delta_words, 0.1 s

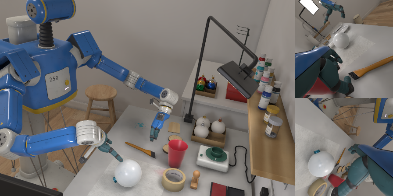R -43 745 939, 76 64 12, -37 27 89, 96, tips 15 -37 106, 21 130 107, 4 130 108. L 122 837 1191, -6 100 -8, 30 9 95, 30, tips 16 -16 107, 16 -78 108, 6 -44 75. Base. Camera 923, 5 46 89, 99 -11 0

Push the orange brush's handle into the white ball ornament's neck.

R right 4 down 12 away 6 tipaway 10 cw 8 tipleft 8t500500500i500500500m500500500 L right 4 down 8 near 12 tipaway 2 cw 8 tipright 3 close 1t500500501i500501500m500500500 B500500500
